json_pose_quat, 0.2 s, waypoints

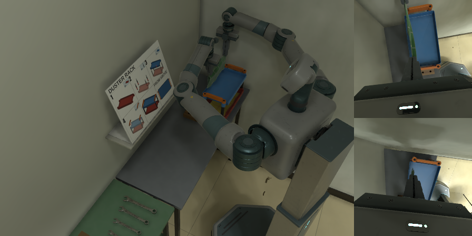R 768 -416 292, 0 1 -100, -94 -33 0, 3. L 695 -210 297, 12 -32 -94, -94 -33 0, 2. Base. Camera -320 914 1474, 53 -45 -72, -66 -75 -1
{"right": {"position": [0.768, -0.416, 0.292], "rotation": [0.002, -0.817, 0.577, 0.004], "gripper": 0.003}, "left": {"position": [0.695, -0.210, 0.297], "rotation": [0.098, 0.804, -0.570, 0.142], "gripper": 0.002}, "base": [0.000, 0.000, 0.000]}

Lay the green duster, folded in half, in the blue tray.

{"right": {"position": [0.769, -0.416, 0.287], "rotation": [0.001, -0.817, 0.577, 0.003], "gripper": 0.004}, "left": {"position": [0.696, -0.210, 0.291], "rotation": [0.097, 0.804, -0.570, 0.141], "gripper": 0.003}}
